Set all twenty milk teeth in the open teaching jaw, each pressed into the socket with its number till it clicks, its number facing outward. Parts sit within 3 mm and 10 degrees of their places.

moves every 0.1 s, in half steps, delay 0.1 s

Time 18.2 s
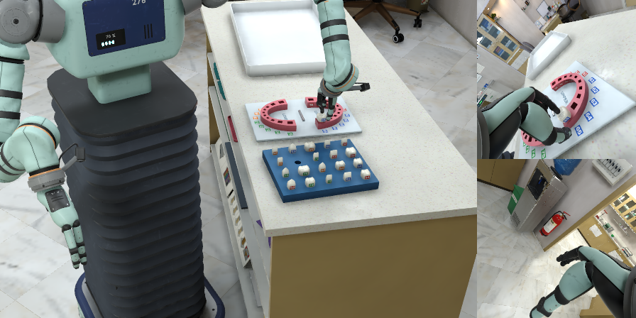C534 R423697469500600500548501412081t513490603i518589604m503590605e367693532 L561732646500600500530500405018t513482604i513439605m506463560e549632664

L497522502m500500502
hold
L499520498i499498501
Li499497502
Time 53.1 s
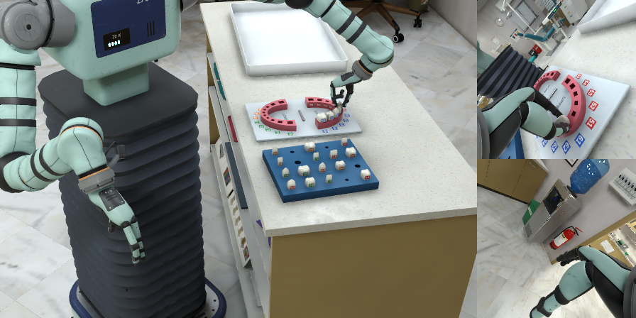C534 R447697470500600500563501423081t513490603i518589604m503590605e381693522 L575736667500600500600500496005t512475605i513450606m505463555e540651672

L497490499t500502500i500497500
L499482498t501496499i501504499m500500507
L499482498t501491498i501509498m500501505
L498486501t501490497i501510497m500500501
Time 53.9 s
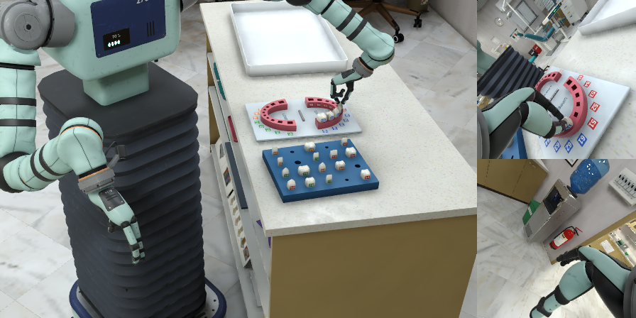C534 R447697470500600500563501423081t513490603i518589604m503590605e381693522 L575733667500600500600500496000t513469604i514454605m505464562e540649674

Lt500495499i501506498m500500497
L498500501m500500497
L498506501m500500497
L497512499
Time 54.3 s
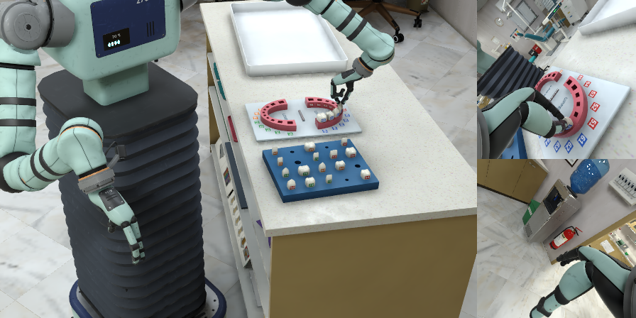C534 R447697470500600500563501423081t513490603i518589604m503590605e381693522 L575733667500600500600500496000t513468604i514456605m505463558e540649673

L497518499m500500497
L498522501
L498522501
hold
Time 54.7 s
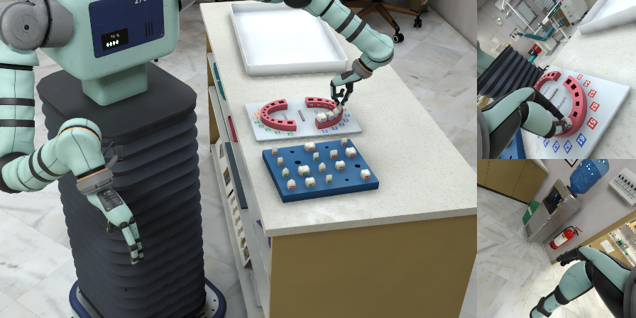C534 R446697470500600500564500423081t513490603i518589604m503590605e381693522 L575734667501600500600499496000t512469604i514456605m505463555e540651672

hold
L500486500t501496499i501504499m500499499
L500450500t500499500i500501500m500499500
L501416502t500501500i500498500m500500501
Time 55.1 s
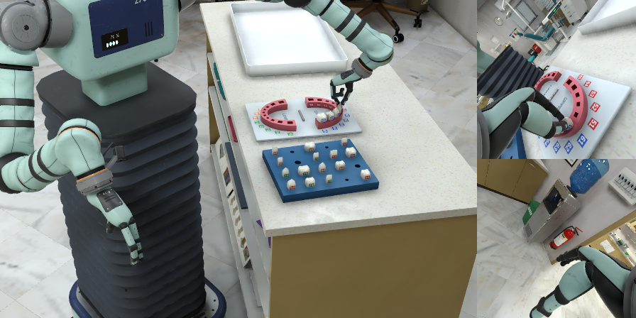C534 R447697470500600500563501423081t513490603i518589604m503590605e381693522 L575731667500600500600500496000t513468604i515458604m505463554e540646675

L497402499t500507501i499491501m500501503
L493434500t500510501i499488501m500501504
L493474500t500507501m500499503
Lt500504500i499493500m500499503
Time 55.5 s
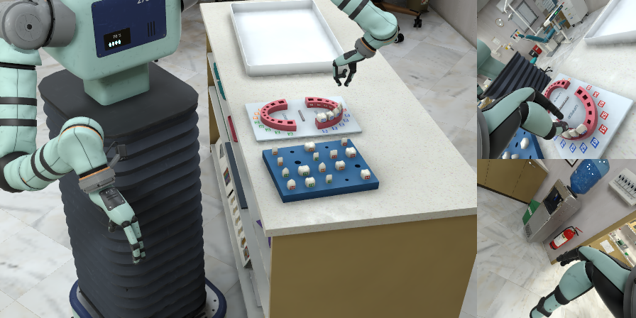C534 R446697470500600500563500423081t513490603i518589604m503590605e381693522 L575717667501600500600499496006t513475605i514449605m505464558e539635679

Li499497500m500499503
L500498500m500500502
Lm500500502
L495498496500498500500
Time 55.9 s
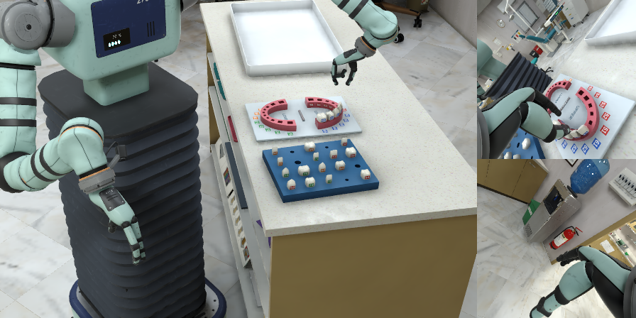C534 R447697470499600500563501423081t513490603i518589604m503590605e381693522 L575717667500600500600500496011t513477604i513444605m505463561e539635679

L492506481503494498500
L489522455506486494500m500501501
L482540420506478491500e500538493
L476548389505468489500e496554491
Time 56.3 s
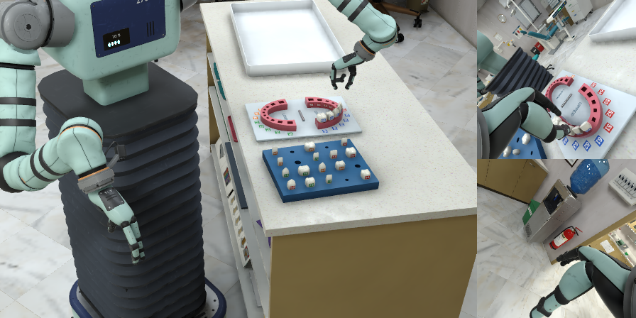C534 R447697470500600500563500423081t513490603i518589604m503590605e381693522 L574721659503600503600497504011t513477604i513444605m505463562e540639678

L467548368504456485500e492562491
L458540355503444483500e484572491
L455524344497432485500e476578492
L456506353492422488500e464578500
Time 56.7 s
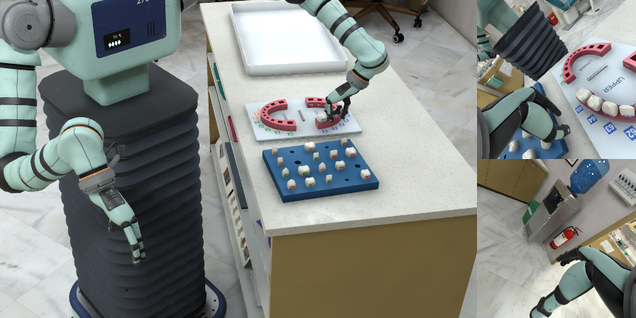C534 R447697470499600500563501423081t513490603i518589604m503590605e381693522 L566731629511599510591486539011t513477604i513444605m505464562e536655675

L461492392493416493500e453576510
L472480430493412497500e443570519
L486470454490410500500e438562523
L498464472487410502500e437556521
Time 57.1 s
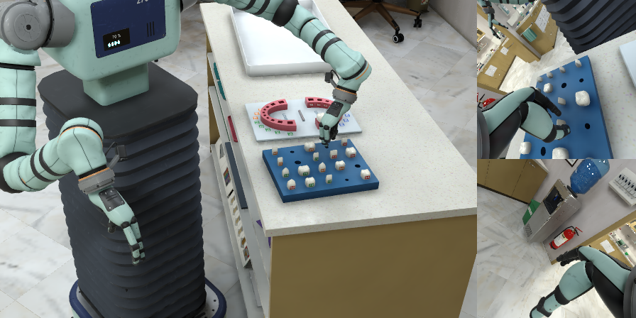C534 R447697470500600500564501423081t513490603i518589604m503590605e381693522 L560729607508599512548486586011t513477604i513444605m505464562e525670678

L508460487485416503500e440546519
L513462498485428503500e448536516
L515468504487442502500e457528512
L511476509491460501500e468518510
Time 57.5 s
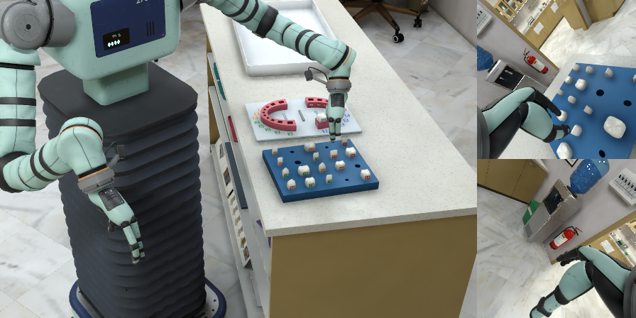C534 R447697470500600500563501423081t513490603i518589604m503590605e381693522 L562722604500600504491496600011t513477604i513444605m505464562e514678682

L506486508494478499500
hold
L498498501
hold
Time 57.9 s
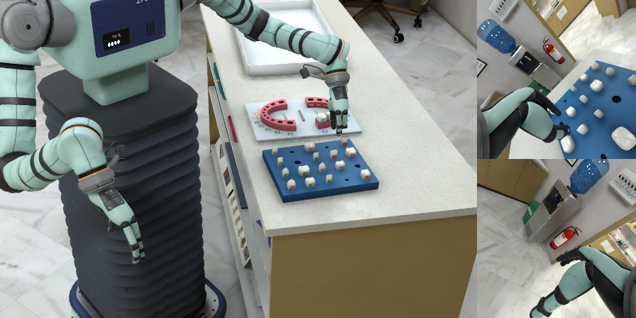C534 R447697470500600500563501423081t513490603i518589604m503590605e381693522 L563719605500600500477500597011t513477604i513444605m505464562e512679683

hold
L497522499498500501500
L497544499
L497536499500502500500
L497518499
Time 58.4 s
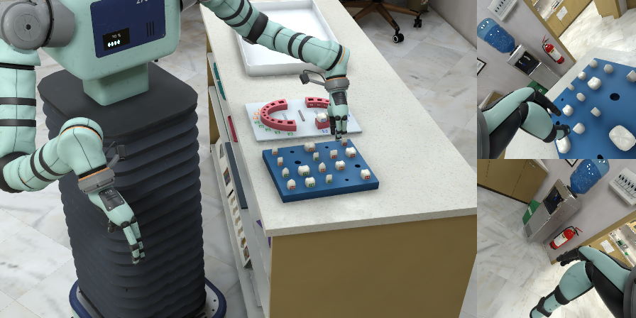C534 R447697470500600500563501423081t513490603i518589604m503590605e381693522 L563726605499600500477500597011t513477604i513444605m505464562e510682681

L498506501
hold
hold
L496516501
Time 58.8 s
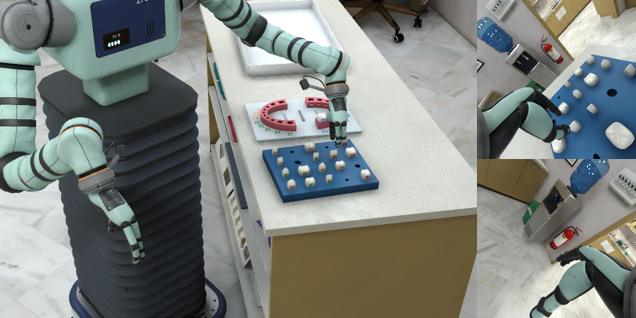C534 R447697470500600500563501423081t513490603i518589604m503590605e381693522 L563728605500600500478500598011t513477604i513444605m505464562e510682680

L496536501
L498538501
L498532501t500498500i500503500
L497524502t500495500i501506500e488516489
